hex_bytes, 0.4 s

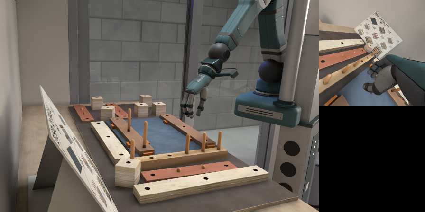R 135 260 989, -1 100 -1, -79 -2 -62, 26, tips 15 26 124, 24 68 126, 7 68 125. Base. Camera 414, 1 24 97, 100 -5 0

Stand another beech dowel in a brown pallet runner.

B7C65A8EB8257F15F1B9B800800800800800800800800800800800800
